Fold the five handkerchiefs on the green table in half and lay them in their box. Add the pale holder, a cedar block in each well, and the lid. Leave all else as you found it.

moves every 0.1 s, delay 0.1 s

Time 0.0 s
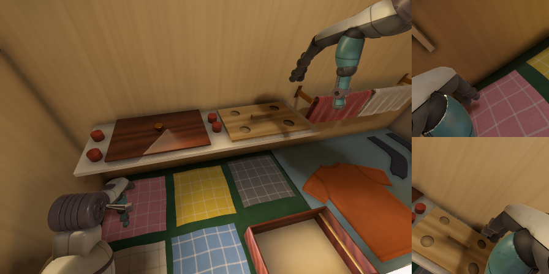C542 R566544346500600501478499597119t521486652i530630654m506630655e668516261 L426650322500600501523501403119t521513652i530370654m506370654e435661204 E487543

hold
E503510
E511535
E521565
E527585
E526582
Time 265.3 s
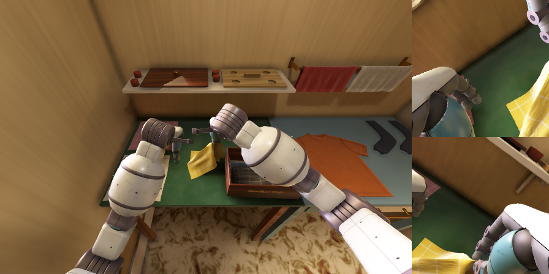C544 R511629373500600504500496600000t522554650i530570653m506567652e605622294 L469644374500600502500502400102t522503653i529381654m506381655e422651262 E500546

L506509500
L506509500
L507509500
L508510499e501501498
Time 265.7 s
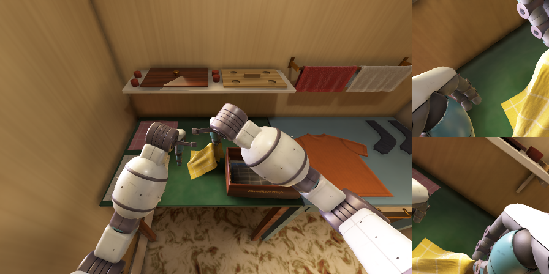C544 R511629373500600504500496600000t522554650i530570653m506567652e605622294 L471648374500600502500502400102t522503653i529381654m506381655e423652261 E500546

L508509499
L508509499
L508508500
L508509500499500500500
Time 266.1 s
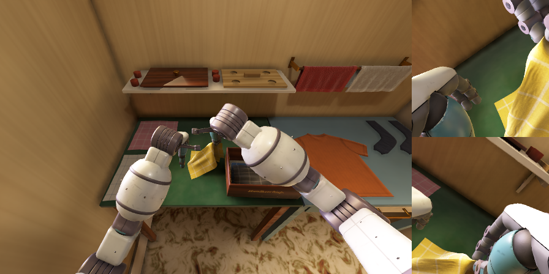C544 R511629373500600504500496600000t522554650i530570653m506567652e605622294 L474651373500600502500502400102t522503653i529381654m506381655e424653259 E500546

L508509500
L508509500e500500499
L508509500e494499500
L507508500e490497502
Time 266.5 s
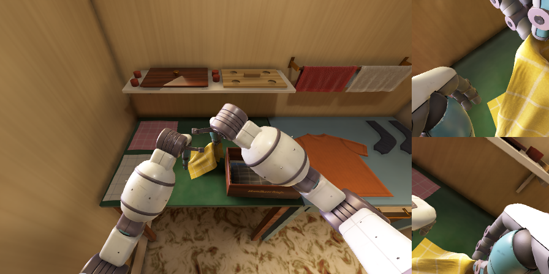C544 R511629373500600504500496600000t522554650i530570653m506567652e604622294 L477655373500600501500501400102t522503653i529381654m506381655e425653259 E500546

L508509500e491498502
L508508500e495499501
L508510500e500501499
L508509500
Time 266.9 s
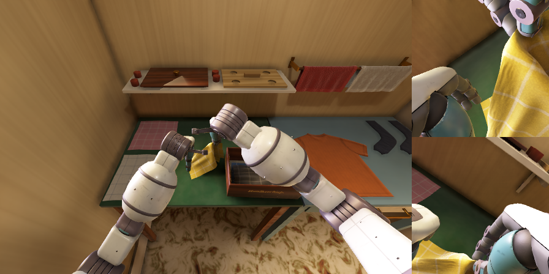C544 R511629373500600504500496600000t522554650i530570653m506567652e605622294 L481659373500600501500501400102t522503653i529381654m506381655e422652260 E500546

L507509500
L505509500
L503510500
L503510500
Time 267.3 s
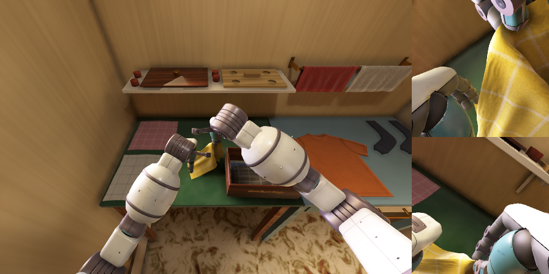C544 R511629373500600504500496600000t522554650i530570653m506567652e604622294 L483662374500600501500501400102t522503653i529381654m506381655e424653259 E500546

L502509500
L501508500
L500507499
hold
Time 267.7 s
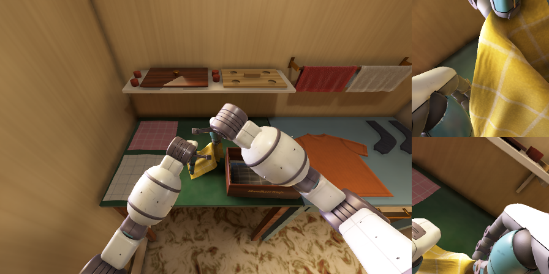C544 R511629373500600504500496600000t522554650i530570653m506567652e604622294 L484666374500600501500501400102t522503653i529381654m506381655e424654258 E500546

hold
hold
R500502501 L498502500
R500503501 L496502500
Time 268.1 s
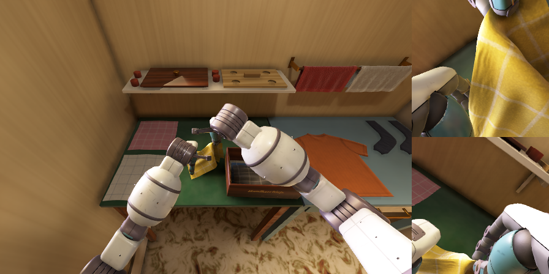C544 R511629373500600504500496600000t522554650i530570653m506567652e604622294 L484666374500600501500501400102t522503653i529381654m506381654e424654257 E500546

R500505500 L493502500
R500506500 L491502500t499500500
R501507500 L489502500
R501507501 L488502500
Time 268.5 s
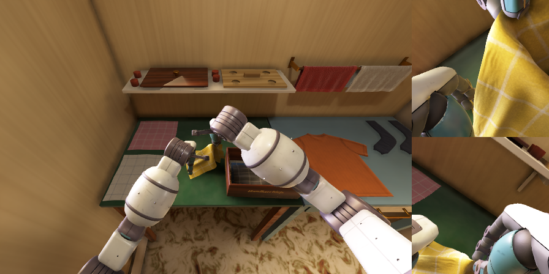C544 R511631373500600504500496600000t522554650i530570653m506567652e605623293 L481666374500600501499501400102t522503653i529381654m506381654e423654257 E500546

R501508501 L488502500
R500509500 L488502500
R500509500 L489502500
R500509500 L489502500
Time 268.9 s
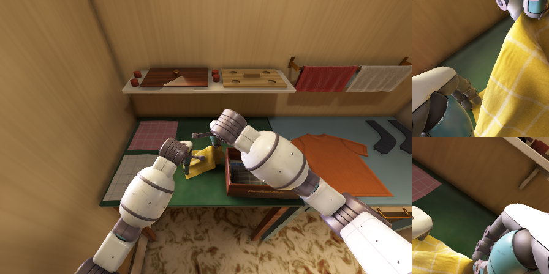C544 R512634373500600504500496600000t522554650i530570653m506567652e605624292 L477666374500600501499501400102t522503653i529381654m506381654e420653256 E500546

R501510500 L489502500
R501511500 L488502500
R500511500499500500500 L489502500
R500511501 L490502500
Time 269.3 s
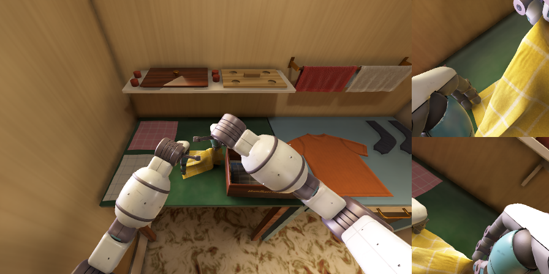C544 R512638373500600504500496600000t522554650i530570653m506567652e605625290 L473666374500600501499501400102t522503653i529381654m506381654e417653255 E500546

R500511501 L491502500
R500511500 L491502500
R500511500e502500497 L491502500
R500511500 L492502500t499500499
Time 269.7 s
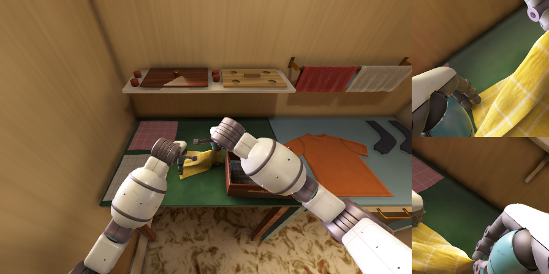C544 R512643373500600503500497600000t522554650i530570653m506567652e605627288 L470666374500600501499501400102t522503653i529381654m506381654e415653254 E500546

R501510501 L492502500m499500500
R501510500 L493502500
R501509500 L493502500t500500501
R500509500499500500500 L494502500t500500501m499500501
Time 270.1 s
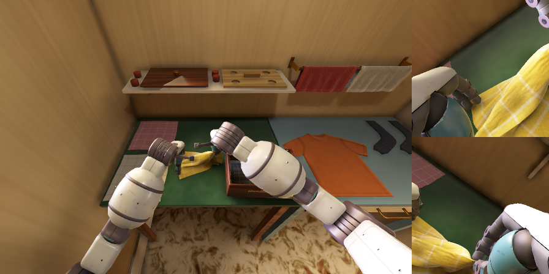C544 R512647374500600503500497600000t522554650i530570653m506567652e606627287 L468666374500600502499502400102t521503652i529381654m506381654e413652253 E500546

R500508500 L495502500
R499506501
hold
R500501500
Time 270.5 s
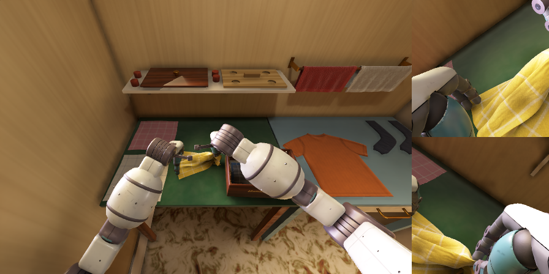C544 R512650374500600502500498600000t522554650i530570653m506567652e606628286 L466666374500600502499502400102t521503653i529381654m506381655e412652253 E500546

hold
hold
Lt500499500
L499501500497499500500m499501500
L499499501493499500500
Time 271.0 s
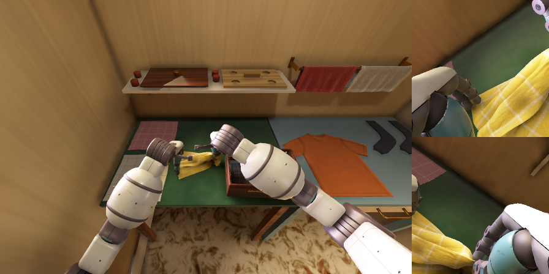C544 R512650374500600503500497600000t522554650i530570653m506567652e606628286 L466666374500600502499502400102t521503653i529381654m506381655e412652253 E500546

L499498502490500500500
L500497503489500500500t500501500
L500497502491500500500
hold
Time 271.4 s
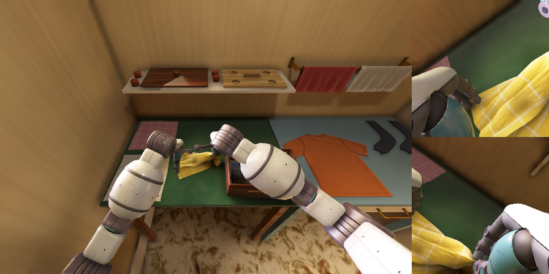C544 R512650374500600502500498600000t522554650i530570653m506567652e606628285 L466665374500600490499490400102t521503653i529381654m505380654e414651259 E500546

hold
Lm500502500
hold
Lm501502500
L500501502
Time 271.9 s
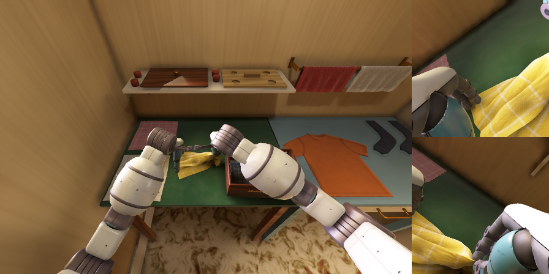C544 R512650374500600502500498600000t522554650i530570653m506567652e606628286 L466664374500599488499488401102t521503653i529381654m505381654e415650261 E500546

L500501504
L500501506
L500501508
L499501510499500500500
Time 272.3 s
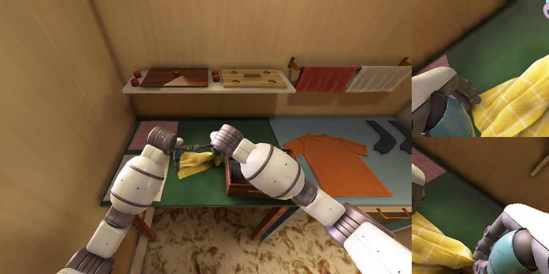C544 R512650374500600502500498600000t522554650i530570653m506567652e606628286 L466664375500599488500488401101t521503653i529381654m506384654e415650262 E500546

L499501511m500497501
L500501511
L500502511m500495501
L500502511m500494500
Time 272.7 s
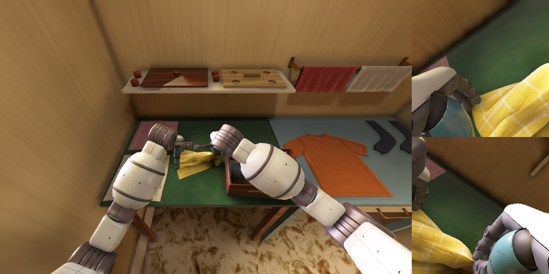C544 R512650374500600503500497600000t522554650i530570653m506567652e606628286 L466664379500599487500487401100t521503653i529381654m506385655e416649266 E500546

L500502510m500494500
L500502508m500494500
L500502506m500494500
hold
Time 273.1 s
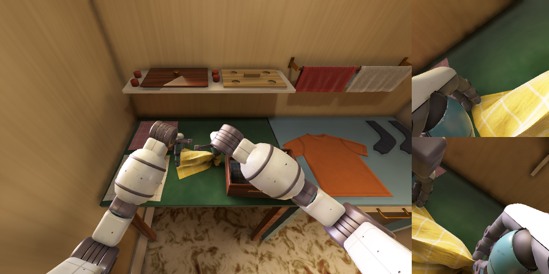C544 R512650374500600503500497600000t522554650i530570653m506567652e606628286 L466664383499599487500487401101t521503653i529381654m506383655e417648269 E500546

Lm500494500
hold
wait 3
L500498500e497499502
L500494499500500499500m499496500e496499501
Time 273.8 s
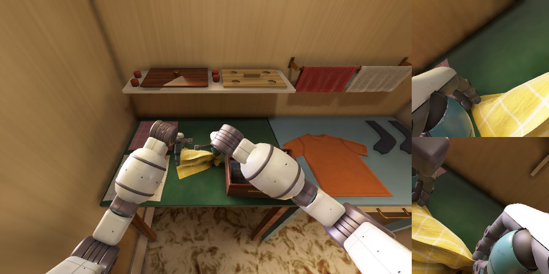C544 R512650374500600502500498600000t522554650i530570653m506567652e606628286 L466664384499599488500488401102t521503653i529381654m506380654e417648269 E500546

L501490498502500499500m499498500
L502488495504500500500m500503500
L503490492505500500500m500504500
L503494490505500500500
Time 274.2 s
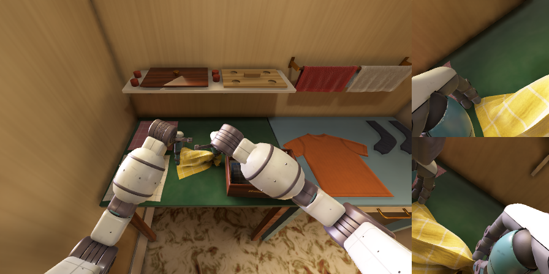C544 R512650373500600502500498600000t522554650i530570653m506567652e606628285 L466661383500600490500490400104t521503653i529381654m505377655e416647268 E500546

L504498486506500500500m500502500
L506500483508500500500
L507500481508500500500
L507500481508500500500
